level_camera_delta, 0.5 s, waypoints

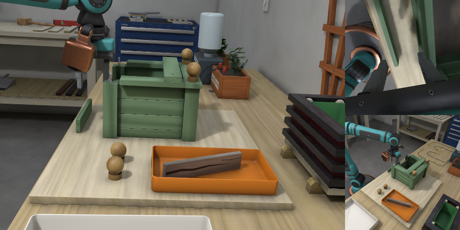R -198 257 954, 0 100 0, 100 0 4, 56. Camera 396, 2 33 94, 100 -6 0

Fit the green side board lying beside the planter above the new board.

R470512498499500499500
